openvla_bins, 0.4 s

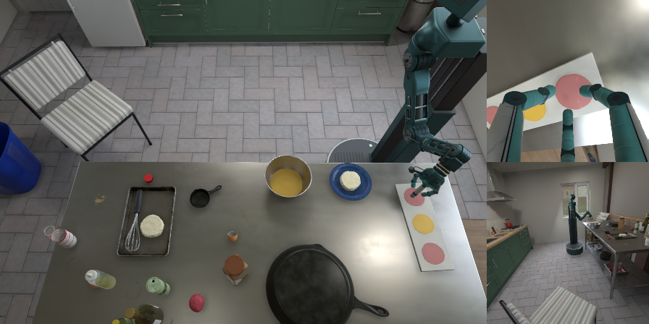R 778 131 1432, -11 56 82, 77 -47 42, 45, tips 0 -31 153, 27 15 153, -27 15 153. Base. Camera 2306, -2 -48 -88

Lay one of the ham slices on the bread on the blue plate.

146 138 159 145 147 118 78 128 128 128 128 128 128 128 128 128 128 128 128
